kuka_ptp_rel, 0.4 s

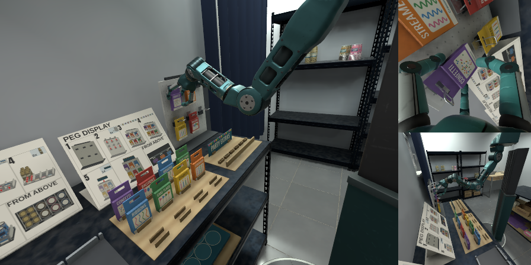R joints -27 29 94 -35 -61 -110, 657 237 292, 59 35 -73, -76 56 -34, 74, tips 0 -51 152, 29 17 150, -45 26 153. Torso joints 793. Base. Camera -236 462 462, 88 -31 -37, -37 -92 -11

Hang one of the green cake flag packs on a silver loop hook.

PTP_REL {A1 0.17, A2 -1.04, A3 2.37, A4 0.57, A5 -1.01, A6 -0.98}
GRIP(88.2)
SET_thumb({thumb_x 0.0, thumb_y 2.5, thumb_z 0.0})
SET_index({index_x 7.2, index_y 4.9, index_z 0.5})
SET_middle({middle_x 4.3, middle_y -1.3, middle_z 0.0})
